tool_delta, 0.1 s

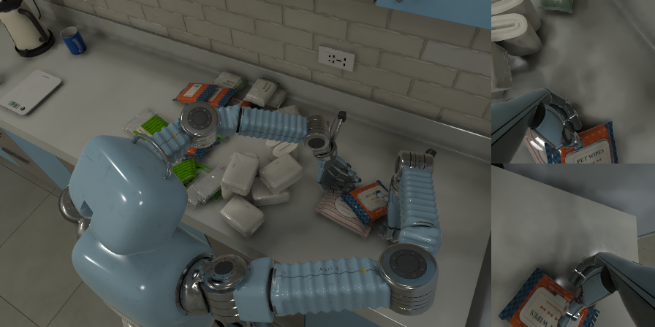R 275 986 504, -39 67 63, 27 74 -62, 73, tips 16 44 128, 25 134 127, 6 134 127, -12 135 122, -28 137 106. L 202 978 599, 83 39 -39, 30 -91 -27, 16, tips 16 -73 126, 25 -105 127, 7 -105 127, -11 -106 122, -27 -109 106. Camera 1048, -9 82 57, 99 11 0

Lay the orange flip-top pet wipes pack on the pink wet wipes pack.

R501500505500500500501t500500500i500500500m500500500r500500500l500501500 L498500503500500500501t500500501i500500500m500500500r500500500l500500500
